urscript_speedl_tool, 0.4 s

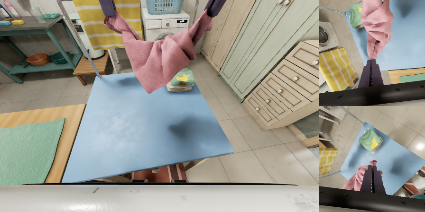R 122 52 322, -19 93 31, 54 37 -76, 3. L -114 51 322, -6 93 37, -1 37 -93, 3. Base. Head 0 52. Camera 1227, 0 79 61, 100 0 0

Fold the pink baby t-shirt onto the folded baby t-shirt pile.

speedl(in_tool([0.000, 0.000, 0.000, 0.00, 0.00, 0.00]), a=5) # right
rq_move(255) # right
speedl(in_tool([0.000, 0.000, 0.000, 0.00, 0.00, 0.00]), a=5) # left
rq_move(255) # left
set_base([0.000, 0.000, 0.000])
set_head([0.00, 0.00])
